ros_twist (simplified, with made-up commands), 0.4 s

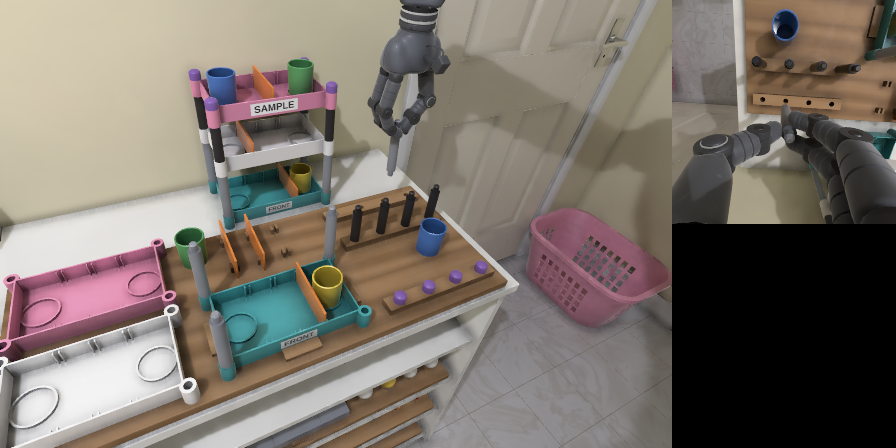R 756 -506 217, 0 0 -100, 36 93 0, 3, tips 0 -13 174, 15 13 176, -15 13 177. Base. Camera 383 116 577, 48 -58 -66, -74 -67 6

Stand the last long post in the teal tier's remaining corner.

twist: {linear: {x: -0.052, y: 0.089, z: 0.081}, angular: {x: 0.00, y: 0.00, z: 0.00}}
gripper: {position: 0.000}
thumb: {thumb_x: 0.000, thumb_y: 0.000, thumb_z: 0.000}
index: {index_x: 0.000, index_y: 0.000, index_z: 0.000}
middle: {middle_x: 0.000, middle_y: 0.000, middle_z: 0.000}
cmd_vel: {linear: {x: 0.000, y: 0.000}, angular: {z: 0.000}}
